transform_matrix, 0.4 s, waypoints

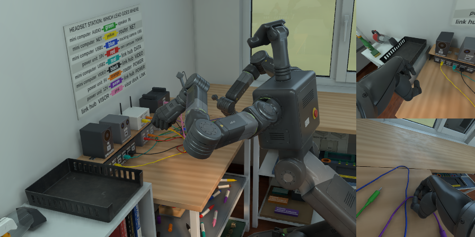R 434 -320 -1, 32 -13 -94, -35 -94 1, 0, tips 18 38 107, 19 51 108, 6 45 63, -10 43 56, -22 42 51. L 401 335 268, 35 -22 -91, -53 -85 0, 7, tips 17 -31 107, 18 -62 108, 6 -43 74, -10 -40 66, -22 -39 60. Base. Camera -467 1540 907, 51 -77 -38, -84 -53 -6
right matrix: 0.880 -0.348 0.323 0.434 -0.324 -0.938 -0.127 -0.320 0.347 0.008 -0.938 -0.001; gripper: 0.000; thumb: 0.018 0.038 0.107; index: 0.019 0.051 0.108; middle: 0.006 0.045 0.063; ring: -0.010 0.043 0.056; little: -0.022 0.042 0.051
left matrix: 0.776 -0.526 0.348 0.401 -0.478 -0.851 -0.218 0.335 0.411 0.002 -0.912 0.268; gripper: 0.007; thumb: 0.017 -0.031 0.107; index: 0.018 -0.062 0.108; middle: 0.006 -0.043 0.074; ring: -0.010 -0.040 0.066; little: -0.022 -0.039 0.060
base: 0.000 0.000 0.000

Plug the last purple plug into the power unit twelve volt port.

right matrix: 0.880 -0.348 0.323 0.434 -0.324 -0.938 -0.127 -0.320 0.347 0.007 -0.938 -0.004; gripper: 0.001; thumb: 0.018 0.038 0.105; index: 0.020 0.053 0.106; middle: 0.006 0.044 0.068; ring: -0.010 0.041 0.060; little: -0.021 0.040 0.054
left matrix: 0.776 -0.526 0.348 0.401 -0.478 -0.851 -0.218 0.335 0.411 0.003 -0.912 0.268; gripper: 0.006; index: 0.017 -0.063 0.107; middle: 0.006 -0.044 0.074; ring: -0.010 -0.040 0.067
